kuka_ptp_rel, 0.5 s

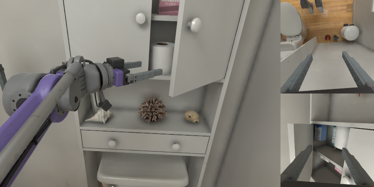R joints 3 -20 72 -93 45 98, 452 -365 1379, 67 -74 -5, 74 67 1, 80. L joints 0 42 26 0 83 0, 488 176 1247, -1 0 -100, 0 100 0, 80. Torso joints 296. Camera -78 -355 1551, 90 2 -44, 3 -100 4

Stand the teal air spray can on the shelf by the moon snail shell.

R: PTP_REL {A1 -0.03, A2 0.36, A3 -0.65, A4 0.00, A5 0.03, A6 0.00}
L: PTP_REL {A1 0.02, A2 -0.56, A3 -0.22, A4 0.00, A5 -0.62, A6 -0.03}
